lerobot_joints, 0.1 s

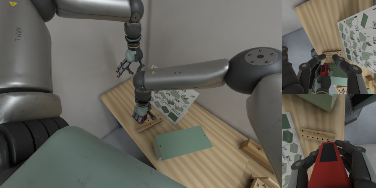R joints 103 -17 -113 90 -63 13 40, 393 152 202, 0 -1 -100, -92 39 0, 35, tips 0 -27 144, 23 24 146, 0 26 147, -23 23 146. L joints 128 38 -127 94 -76 28 -87, 562 284 377, -1 0 -100, 67 -74 0, 16, tips 0 18 145, 23 -102 129, 0 -16 147, -23 -102 129. Torso joints 853. Base. Camera 125 36 774, 57 27 -77, 43 -90 0
{"right_j1.pos": 103.4, "right_j2.pos": -16.5, "right_j3.pos": -113.3, "right_j4.pos": 89.9, "right_j5.pos": -63.2, "right_j6.pos": 13.0, "right_j7.pos": 39.5, "right_grip.pos": 28, "right_thumb_x.pos": 0.0, "right_thumb_y.pos": -26.8, "right_thumb_z.pos": 144.1, "right_index_x.pos": 23.0, "right_index_y.pos": 24.0, "right_index_z.pos": 146.5, "right_middle_x.pos": 0.0, "right_middle_y.pos": 26.1, "right_middle_z.pos": 146.5, "right_ring_x.pos": -23.0, "right_ring_y.pos": 22.7, "right_ring_z.pos": 146.3, "left_j1.pos": 127.6, "left_j2.pos": 37.8, "left_j3.pos": -127.4, "left_j4.pos": 94.3, "left_j5.pos": -75.8, "left_j6.pos": 28.0, "left_j7.pos": -87.4, "left_grip.pos": 13, "left_thumb_x.pos": 0.0, "left_thumb_y.pos": 18.1, "left_thumb_z.pos": 145.3, "left_index_x.pos": 23.0, "left_index_y.pos": -102.2, "left_index_z.pos": 128.9, "left_middle_x.pos": 0.0, "left_middle_y.pos": -15.9, "left_middle_z.pos": 146.8, "left_ring_x.pos": -23.0, "left_ring_y.pos": -102.3, "left_ring_z.pos": 129.0, "t1.pos": 852.6, "forward.pos": 0.0, "left.pos": 0.0, "turn_left.pos": 0.0}

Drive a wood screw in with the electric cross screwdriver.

{"right_j1.pos": 103.5, "right_j2.pos": -16.4, "right_j3.pos": -113.2, "right_j4.pos": 90.0, "right_j5.pos": -63.3, "right_j6.pos": 13.0, "right_j7.pos": 39.5, "right_grip.pos": 16, "right_thumb_x.pos": 0.0, "right_thumb_y.pos": 9.3, "right_thumb_z.pos": 127.1, "right_index_x.pos": 23.0, "right_index_y.pos": 2.3, "right_index_z.pos": 138.6, "right_middle_x.pos": 0.0, "right_middle_y.pos": 2.2, "right_middle_z.pos": 138.5, "right_ring_x.pos": -23.0, "right_ring_y.pos": 1.8, "right_ring_z.pos": 138.3, "left_j1.pos": 127.6, "left_j2.pos": 37.8, "left_j3.pos": -127.4, "left_j4.pos": 94.3, "left_j5.pos": -75.7, "left_j6.pos": 28.0, "left_j7.pos": -87.4, "left_grip.pos": 13, "left_thumb_x.pos": 0.0, "left_thumb_y.pos": 18.1, "left_thumb_z.pos": 145.9, "left_index_x.pos": 23.0, "left_index_y.pos": -101.6, "left_index_z.pos": 129.3, "left_middle_x.pos": 0.0, "left_middle_y.pos": -16.0, "left_middle_z.pos": 146.7, "left_ring_x.pos": -23.0, "left_ring_y.pos": -102.4, "left_ring_z.pos": 129.0, "t1.pos": 852.7, "forward.pos": 0.0, "left.pos": 0.1, "turn_left.pos": 0.0}
